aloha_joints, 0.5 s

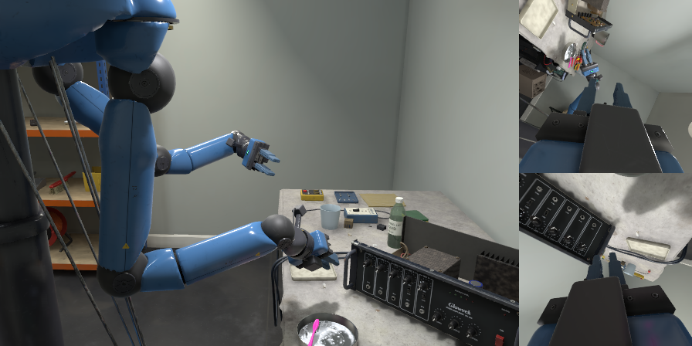R joints 24 -16 119 22 -54 108, 492 -324 881, 80 -3 -59, -39 72 -57, 16. L joints 0 36 62 82 -101 24, 606 3 1038, -17 -97 -17, 27 -21 94, 34. Torso joints 673. Base. Camera -277 -909 1393, 65 71 -28, 74 -67 0
[0.006, 0.630, 1.089, 1.426, -1.768, 0.421, 0.36, 0.416, -0.278, 2.076, 0.382, -0.935, 1.893, 0.17, 0.673, 0.000, 0.000, 0.000]

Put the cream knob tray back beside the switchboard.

[0.007, 0.631, 1.087, 1.426, -1.768, 0.420, 0.36, 0.048, -0.116, 2.110, -0.044, -1.422, 2.305, 0.17, 0.673, 0.000, 0.000, 0.000]
